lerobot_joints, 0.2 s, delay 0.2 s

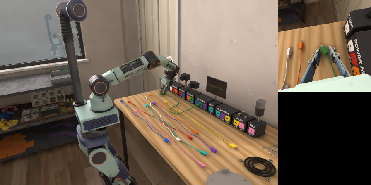R joints 4 70 40 59 -8 54 -82, 644 300 25, -6 51 -86, 99 13 0, 35. Torso joints 388. Base. Camera -215 -1141 685, 37 85 -36, 90 -42 -6
{"j1.pos": 4.0, "j2.pos": 70.3, "j3.pos": 39.6, "j4.pos": 58.8, "j5.pos": -7.9, "j6.pos": 54.0, "j7.pos": -82.0, "grip.pos": 25, "t1.pos": 387.7, "forward.pos": 0.0, "left.pos": 0.0, "turn_left.pos": 0.0}

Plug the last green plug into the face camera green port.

{"j1.pos": 3.5, "j2.pos": 70.6, "j3.pos": 39.3, "j4.pos": 58.2, "j5.pos": -8.1, "j6.pos": 54.4, "j7.pos": -81.7, "grip.pos": 0, "t1.pos": 387.3, "forward.pos": 0.1, "left.pos": 0.0, "turn_left.pos": 0.0}
